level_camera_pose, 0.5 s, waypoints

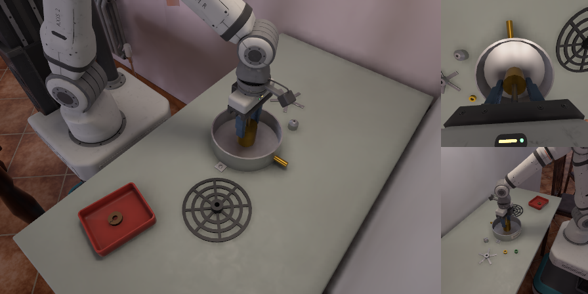R 72 535 488, 0 100 0, -64 0 -77, 48. Camera 604, 1 79 62, 100 -1 0
R518634372500600500436500423048

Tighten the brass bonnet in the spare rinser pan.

R518634372500600499400500500038
